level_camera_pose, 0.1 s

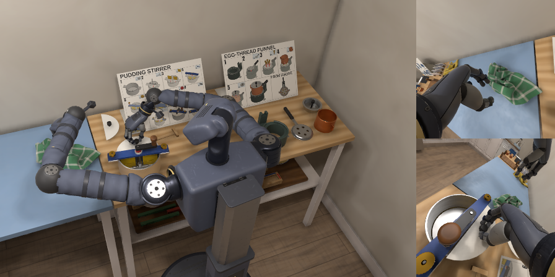R -236 1402 1313, 4 99 -11, -88 -2 -47, 14, tips 15 32 124, 24 62 126, 6 61 126, -10 43 56, -22 42 51. L -507 1319 1235, 0 100 0, 84 0 -55, 35, tips 15 -22 124, 24 -72 125, 6 -72 125, -10 -40 66, -21 -40 59. Base. Camera 1520, 4 72 69, 100 -6 0
R441850578504599489412498453014t500500500i500500500m500500500r500500500l500500500 L373830559500600500584500445035t500500500i500500500m500500500r500500500l500500500 B500500500

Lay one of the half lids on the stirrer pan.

R441851578504599489412499453000t500511497i499494498m500496498r500499501
